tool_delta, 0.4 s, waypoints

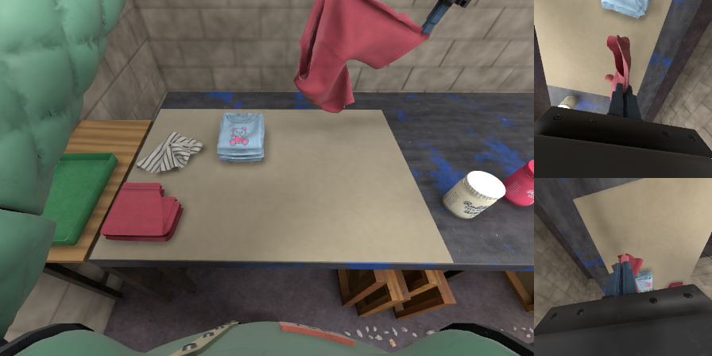R 467 273 767, -26 97 0, 0 0 -100, 3. L 174 178 770, 0 100 0, 1 0 100, 3. Base. Head 0 52. Camera 1520, 0 79 61, 100 0 0

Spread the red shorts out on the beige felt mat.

R518507497500501500502 L483493501500500500502 B500500500
